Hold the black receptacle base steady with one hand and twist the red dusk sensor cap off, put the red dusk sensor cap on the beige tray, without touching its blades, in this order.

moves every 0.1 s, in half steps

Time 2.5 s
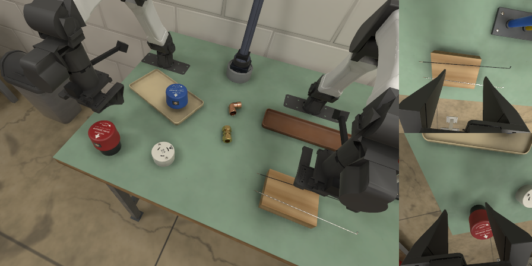C555 R444620363501600500592499461075 L579621306499600500591501460075

hold
R496502500501506497500 L486496502495502504500
R490504498499514494500 L464490508490506511500
R481508498499524489500 L437486516484510518500
R473510499500536485500 L411484526480516524500
R466512498500548480500 L385478533475522531500
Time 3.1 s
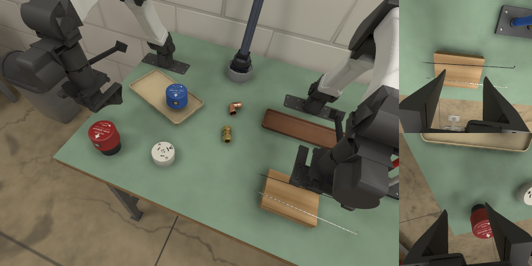C555 R442620363503600500590497456075 L575622307497600498591502458075

R464514499501554478500 L371476535473526537500
R466512498500560476500 L363478537472528539500
R470510496499562474500 L360484536470528540500
R472508493499562474500 L358486537471530542500
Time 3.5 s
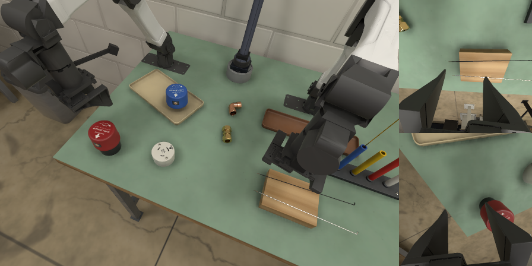C555 R436621364510599498577491437075 L560620313483598490584509446075

R473506490499562474500 L358486537471530542500
R475506489498562472500 L356482536471530542500
R478506486500562471500 L353480535471530542500
R480506485500564471500 L353478535472530544500
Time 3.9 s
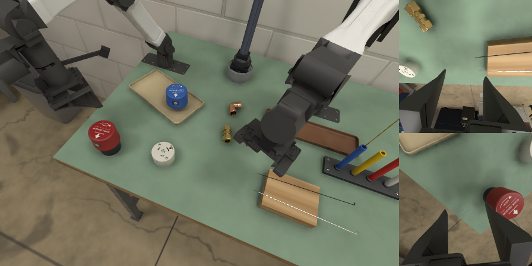C555 R432622363518598493558483420075 L543620319468593484573514433075

R480506481502564471500 L354478536472530544500
R479508474500564471500 L356490537475532540500
R476512467498564472500 L356508537477532537500
R476514463497562470500 L355514538476534535500
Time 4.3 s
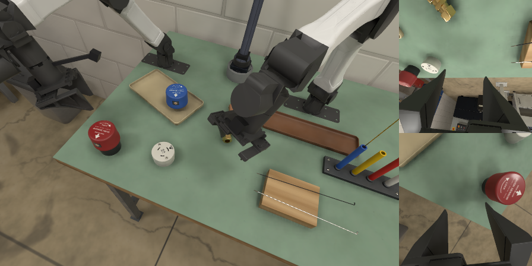C555 R428623362526596488534479408075 L526620325453586481561516422075

R477516460497562470500 L351514540476534535500
R481522458501562469500 L347510540476534538500
R489528461504562465500 L341498538474534539500
R493534461507562464500 L339488539473534541500
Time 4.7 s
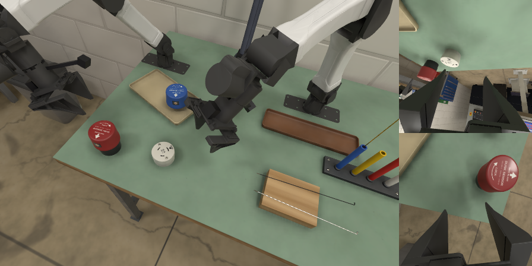C555 R426625359533593482508478403075 L508620331438576481547516413075

R497536460508562461500 L339482539472534544500
R499542459511562457500 L337480538472534544500
R500548458513560457500 L336478536472536544500
R501552455513558457500 L337476533471534546500
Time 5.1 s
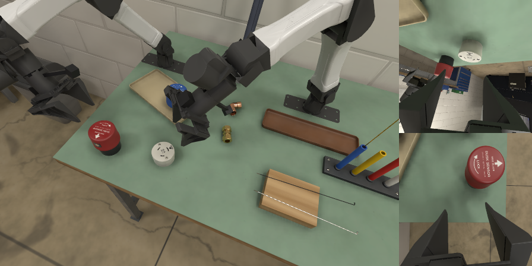C555 R426628355540588476482482403075 L490620337426565483532513406075

R504554456514556458500 L342476531470534545500
R509552456513550461500 L356480527471532542500
R513550457512544464500 L371484522474530539500
R513546461511536466500 L391486517476524533500
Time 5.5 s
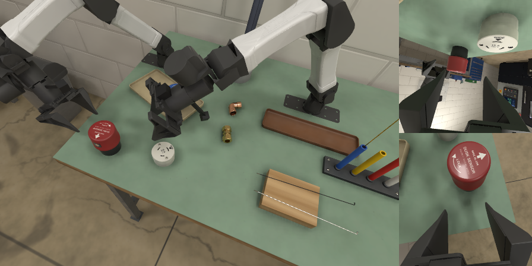C555 R427634350548583472461491408075 L473620342415552488518506402075

R513540466509530472500 L415486511480520529500
R512534474 L434484506
L453484504
R509520487503510488500
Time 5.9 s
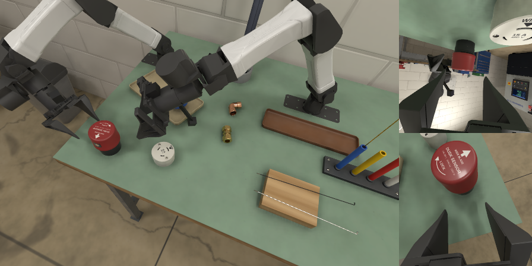C555 R427637347552580469451498413075 L465620343411544490511501401075

hold
hold
R516514491499502494500 L472498506499504507500
R525508486495502498500 L461504507502504508500
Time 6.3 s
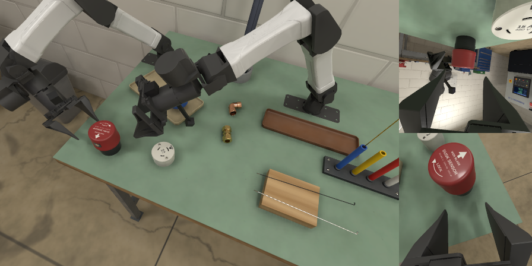C555 R427637346552579468449499414075 L464618342410542490511500401075

R541514479493500499500 L446508507505504511500
R560522472491500500500 L430516506506504513500
R567520463 L424520506509502514500
R569510453485502505500 L421522505509502516500
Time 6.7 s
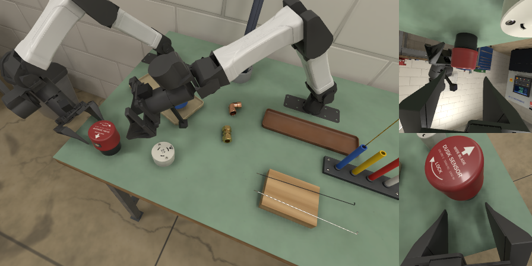C555 R434643346555578470450502414075 L458619342408539491510502401075

R558502449 L433526507509502511500
R544496453485504505500 L450530506509500505500
R528492461 L465528505506500499500
hold
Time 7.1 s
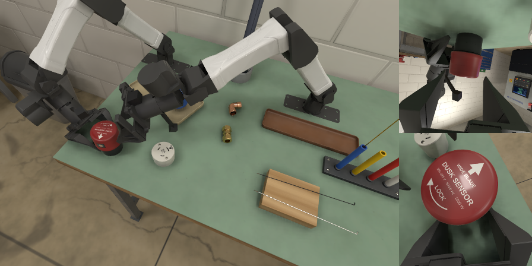C555 R442645341553578468450498413075 L452623341407537492511505401075

hold
hold
R507486490493502499478
hold
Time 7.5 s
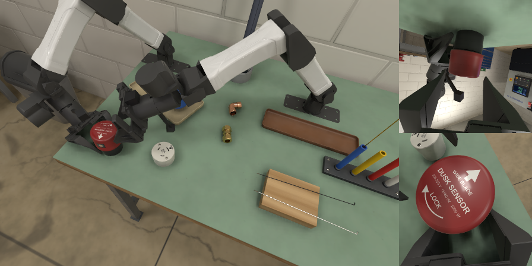C555 R442645340553578466449497414075 L451622341407536492511505401075

hold
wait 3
R505500502501500502500 L488522508
R502514508506500504500 L481524507504500494500
R500524513511500504500 L469528505
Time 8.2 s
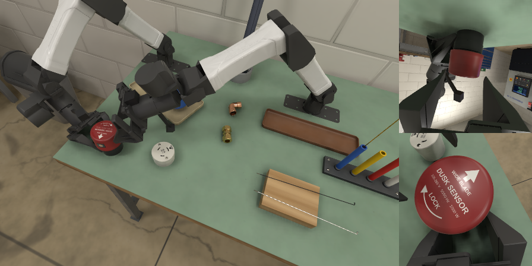C555 R442645340553578465449496414062 L450622341407536492511505401075

R499530516511498506500 L460532503505498491500
R497532517 L455538503507498490500
L455542503508498488500
R498532514511498506500 L462544504
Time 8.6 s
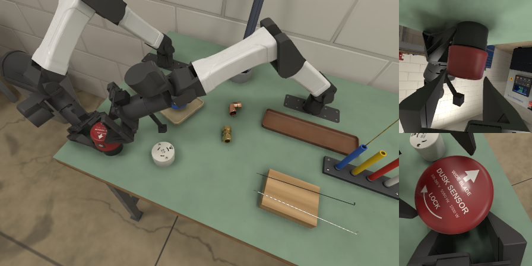C555 R442645340552578466449497414062 L444622340406534492511505401075

R498530514 L473544504
L485544505
hold
R498530514
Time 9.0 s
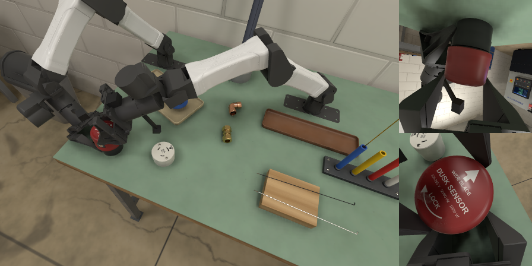C555 R442646340552578466449497414062 L440623340407536492511506401075

hold
L501532506503498492485
hold
hold
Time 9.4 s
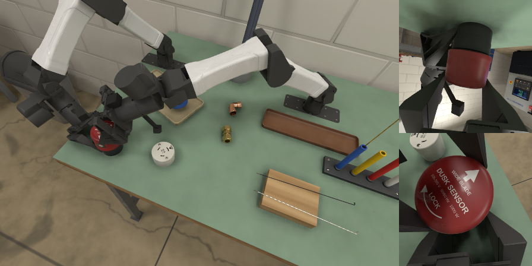C555 R442646340552578466449497414062 L441624340408537492511507401072

hold
L498524505
L497498503500488500500
L496472502500478504500
L496466502500466504500
L498468501501454502500
L500492500501446497500
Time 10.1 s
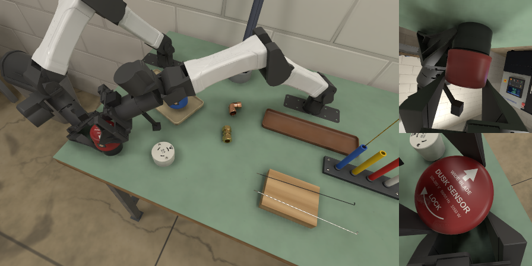C555 R442646340552578466449497414062 L440623340409538484520506402072

L502516499503444492500
L504522498503452492500
L504524498
L503522497503478497500
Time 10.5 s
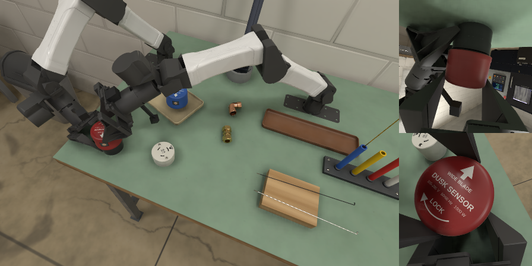C555 R442645340553578466449497414062 L440624340414539469537506407072

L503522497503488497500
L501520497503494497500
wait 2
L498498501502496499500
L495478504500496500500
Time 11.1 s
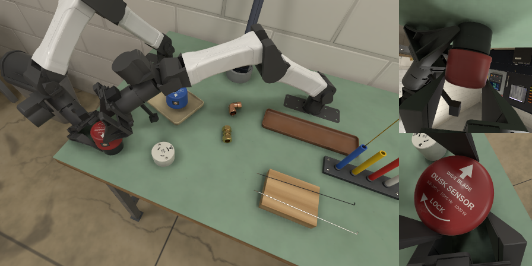C555 R442645340553578466449497414062 L440624340414539466539507408072

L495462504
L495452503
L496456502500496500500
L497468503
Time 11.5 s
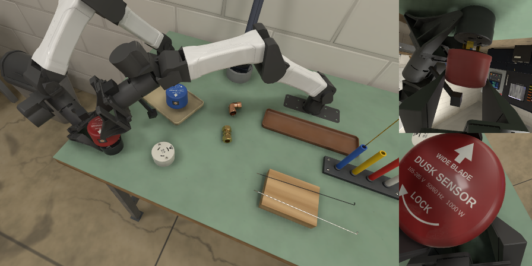C555 R442645340553578466449497414062 L440617340414538465540507409073

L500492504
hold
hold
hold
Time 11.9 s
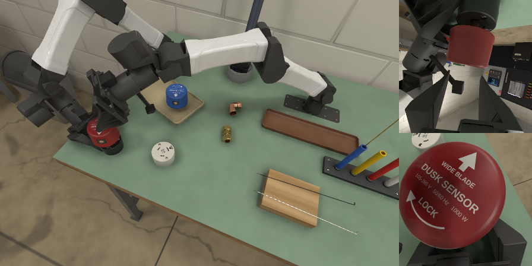C555 R442645340553578466449497414062 L440612340414536465540507409060

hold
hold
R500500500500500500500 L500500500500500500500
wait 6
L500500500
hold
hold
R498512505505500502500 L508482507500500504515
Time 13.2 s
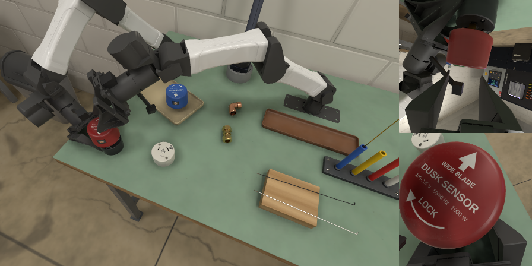C555 R442645340553578466449497414062 L440612339414537465540507409060

R498522510509498505500 L516468515500498509500
R497530512511498506500 L528466522
R496536515 L536456525
R497536517512498508500 L533450524
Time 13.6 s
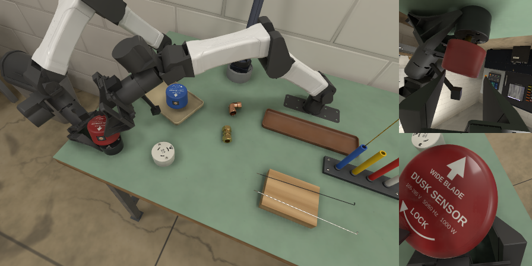C555 R442645340553578466449497414062 L444616341415540465541506409075

L526460523
L515486517499498516500
L506512513501498511500
L499534507501498506500
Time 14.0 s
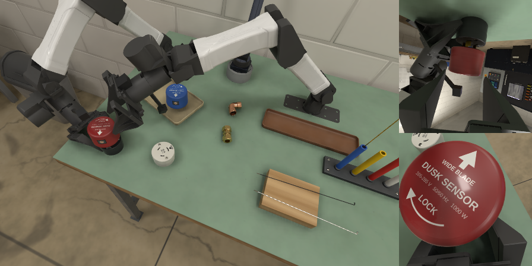C555 R442646340553578466449497414062 L447617343415539465541507409075

L495542504502498504500
L493532503
L493526503
L495526503
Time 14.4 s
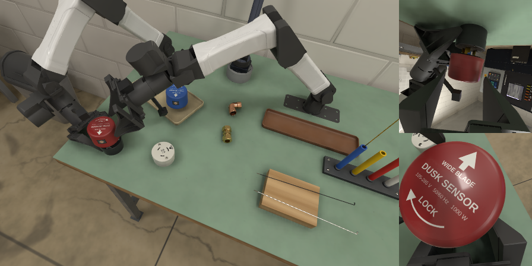C555 R442646340553578466449497414062 L447620343414538465541508409075

hold
L497526503
L491518500501498502500
L486512498500498504500
L481508491
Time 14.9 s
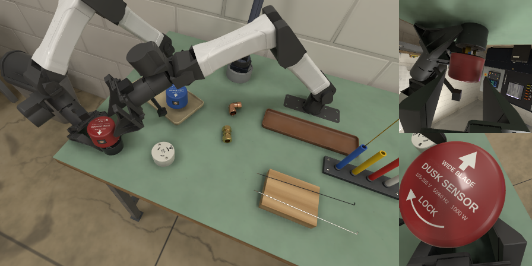C555 R442646340553578466449497414062 L447620343414537465541508409075

L474506488499498507500
L470514483499500503500
L469520481500500500500
L467522480501502497500
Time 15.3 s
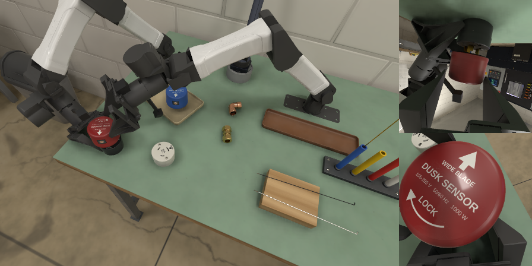C555 R442646340553578466449497414062 L444620342413534464541509409075

L469526481
L474530481501502493500
L481534482
hold
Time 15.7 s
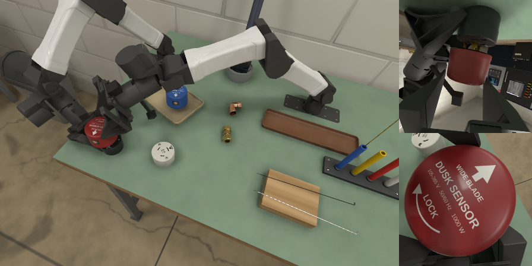C555 R442646340553578466449497414062 L440619340412533464540509409075

hold
hold
hold
L500528496500502491485
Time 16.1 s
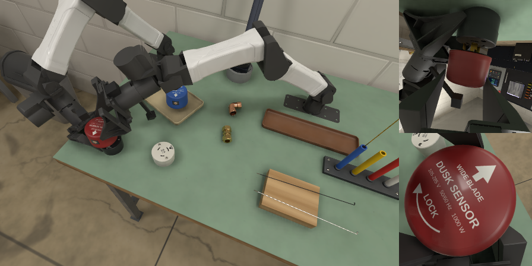C555 R442646340553578466449497414062 L439620340413534465540509409075

hold
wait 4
L500520496500500496500
L499478494499500503500
L497434495498500510500
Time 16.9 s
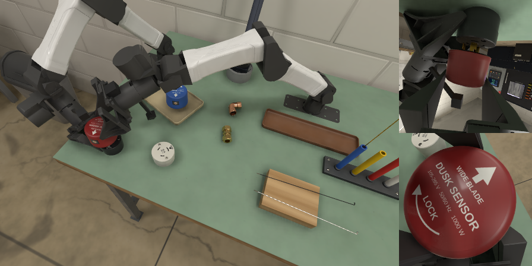C555 R442646340553578466449497414062 L439619339413534465540509409072

L497416495497500512500
L498408496
L498406496
L498410496
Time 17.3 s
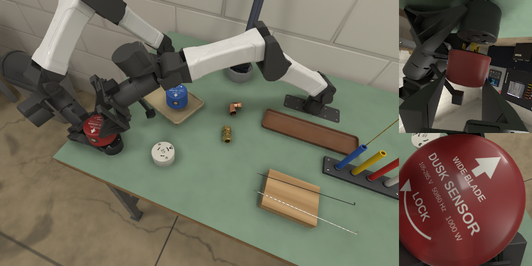C555 R442646340553578466449497414062 L439616339413534465540509409072

L501420497497500512500
L501428497
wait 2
R500518509506500504500 L510448517498506505500
R499506503503500501514 L517464536501510497500
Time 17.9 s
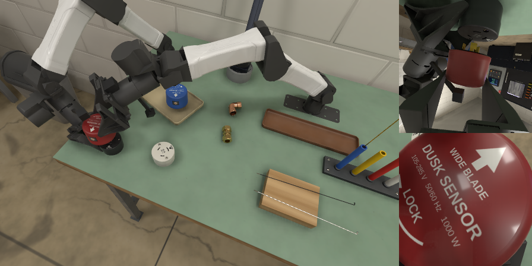C555 R442646340553578466449497414062 L439615340413534465540509409072

R501504502500500500500 L530464556501516493500
R500504500 L540460572502520490500
L547448593504526489500
R495504503 L552436617504530489500
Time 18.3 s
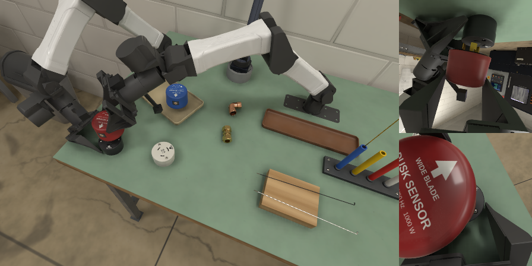C555 R442645341553578466449497414075 L444617346413540471535508407072

R472508515501498502500 L555422638503534492500
R440508532503498503500 L557414652503538497500
R403502553502498504500 L555412662502538504500
R369492574500500504500 L550416666501538511500
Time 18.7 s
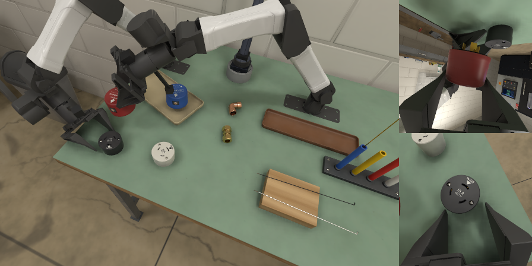C555 R436645343552578465449496414075 L450610365412544484522509403072

R354482589497498508500 L550432666500534515500
R359468600493496510500 L548448663498532521500
R379458595492492510500 L545464660498534525500
R402452585492490510500 L545476655498534529500
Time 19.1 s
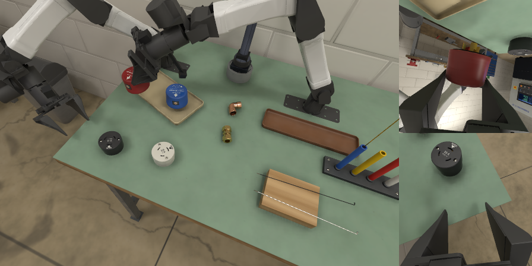C555 R414639353545579459447488416075 L458610387411545497508509401072

R430458568493490508500 L543486645497536532500
R455468551495490503500 L537498633497536532500
R479484536 L528524615497536528500
L518546597498534521500
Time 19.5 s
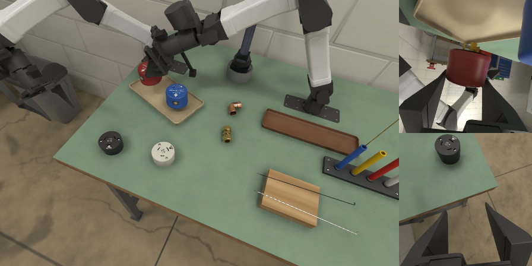C555 R405633359542579457449481416075 L466619404410542510492508401072

L508540575499528518500
L498526558499524518500
L492512539
L488508526500512513500
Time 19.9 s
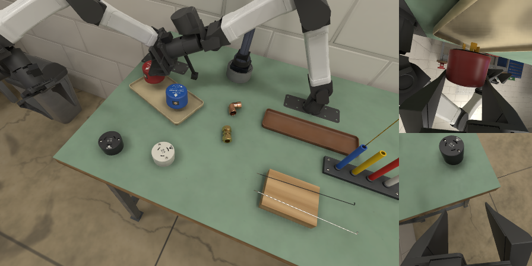C555 R406633361544579458450482415075 L467623411409538519483507402072

R499510503502498499500
R499510503
hold
L496512511
L499524503500500500500
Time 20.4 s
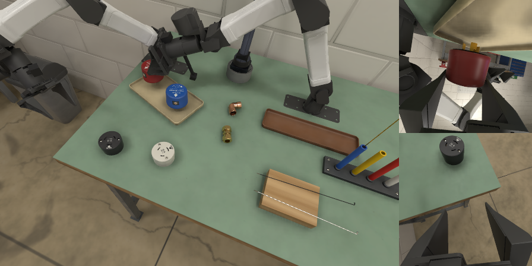C555 R406633361545579458450482415075 L467623412409536520481507402072

L501538497499498498500
L500550496
L501558497
L499560498500498500500
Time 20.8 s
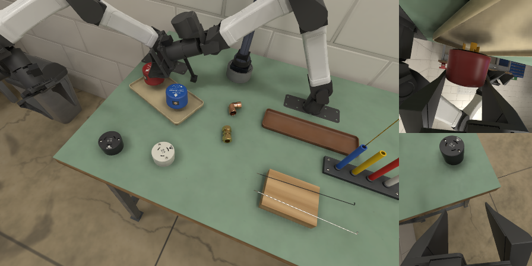C555 R406633361545579458450482415075 L467627412410538519482507402072

L498554501
L496542500
L498546501
hold
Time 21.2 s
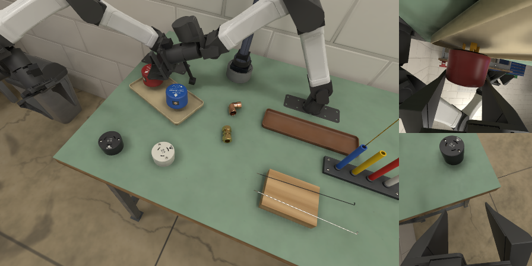C555 R406633361545579458450482415075 L466628412408534520482507402072

hold
hold
hold
L505524497498498496500
L502506499499500498510
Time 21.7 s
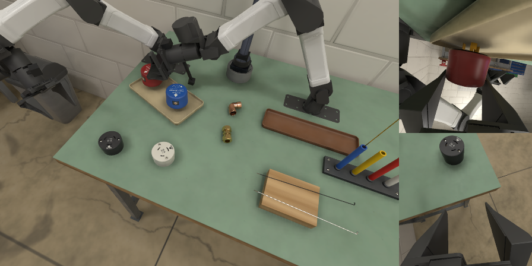C555 R406633361545579458450482415075 L465628412408533520482507402072

L502502499500500500500
L503498501
L511486499499500498500
L519468498
L531448495
L542424492
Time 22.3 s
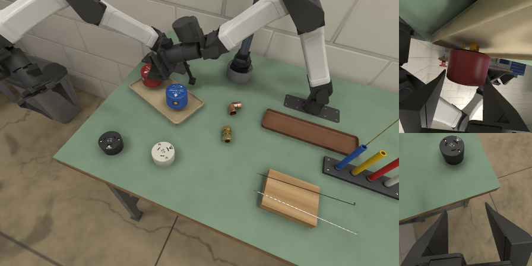C555 R406633361545579458450482415075 L466626412408534520482507402075

L554400488
L562388487500500500500
L568394486
L575410485
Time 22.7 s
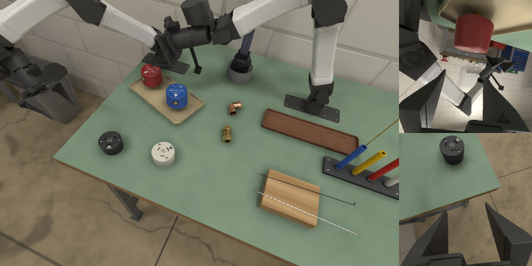C555 R406633361545579458450482415075 L472610410407530520481507402075

L571436487
L563462489
hold
L535504495
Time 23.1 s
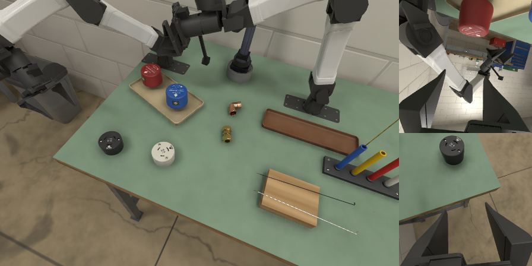C555 R406633361545579458450482415075 L478601409407530520481507402075

hold
hold
hold
hold
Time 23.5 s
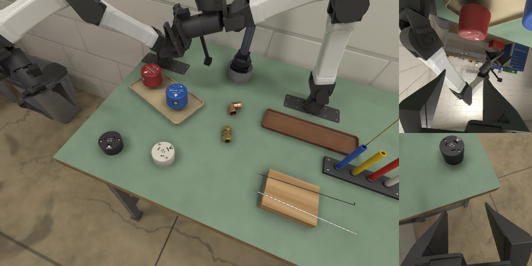C555 R406633361545579458450482415075 L479603409408533520482507402075

hold
hold
hold
hold
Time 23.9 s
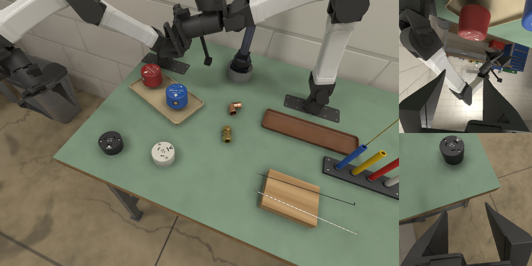C555 R406633361544579458450482415075 L479603409408533520482507402075

hold
hold
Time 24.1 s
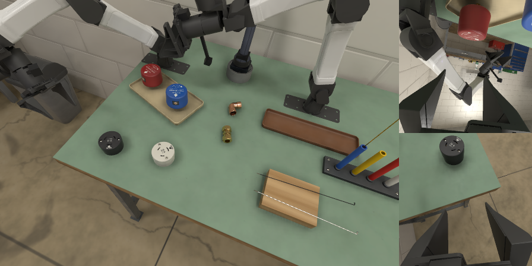C555 R406633361544579458450482415075 L479603409408533520482507402075

hold
hold
hold
hold
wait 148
done
